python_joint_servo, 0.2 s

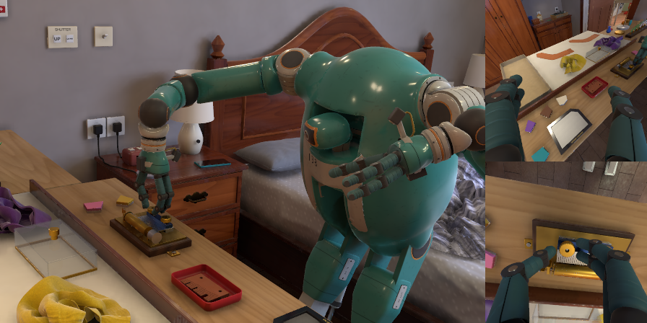R joints 66 61 -50 100 -104 91 129, 488 -250 64, 0 1 -100, -19 98 1, 30, tips 0 -24 146, 12 23 147, -12 23 147. L joints 12 58 34 134 -97 66 -102, 445 309 306, 76 -50 -41, -61 -78 -17, 126, tips 0 75 145, 12 -74 147, -12 -74 147. Torso joints 454. Base. Camera 1176 919 630, -61 -73 -31, -78 62 7
right.servo_j([1.157, 1.061, -0.876, 1.744, -1.816, 1.592, 2.243])
right.gripper.move(0.030)
right.move_thumb(0.000, -0.024, 0.146)
right.move_index(0.012, 0.023, 0.147)
right.move_middle(-0.012, 0.023, 0.147)
left.servo_j([0.204, 1.006, 0.598, 2.330, -1.697, 1.159, -1.776])
left.gripper.move(0.126)
left.move_thumb(0.000, 0.075, 0.145)
left.move_index(0.012, -0.074, 0.147)
left.move_middle(-0.012, -0.074, 0.147)
torso.move(0.454)
base.move(0.000, 0.000, 0.000)

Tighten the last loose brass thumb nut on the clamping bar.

right.servo_j([1.185, 1.073, -0.913, 1.746, -1.800, 1.575, 1.738])
